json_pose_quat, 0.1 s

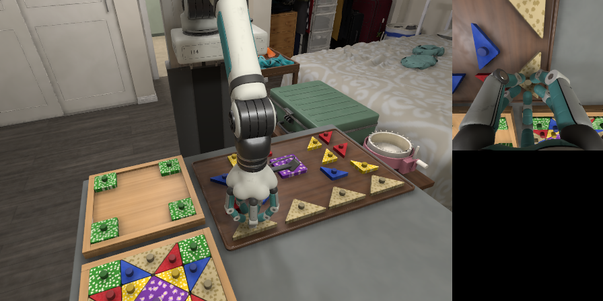R 711 -27 46, 0 0 -100, 64 -77 -1, 25, tips 0 -21 146, 20 -7 147, 12 16 147, -12 17 147, -20 -7 146. Base. Camera 1124 -172 537, -80 18 -58, 25 97 -4
{"arm": {"position": [0.711, -0.027, 0.046], "rotation": [0.003, -0.939, -0.343, 0.001], "gripper": 0.025, "thumb": [0.000, -0.021, 0.146], "index": [0.020, -0.007, 0.147], "middle": [0.012, 0.016, 0.147], "ring": [-0.012, 0.017, 0.147], "little": [-0.020, -0.007, 0.146]}, "base": [0.000, 0.000, 0.000]}

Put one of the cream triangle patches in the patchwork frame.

{"arm": {"position": [0.711, -0.027, 0.036], "rotation": [0.001, -0.939, -0.343, -0.002], "gripper": 0.021, "thumb": [0.000, -0.018, 0.146], "index": [0.016, -0.005, 0.147], "middle": [0.010, 0.014, 0.147], "ring": [-0.010, 0.014, 0.147], "little": [-0.017, -0.006, 0.146]}}
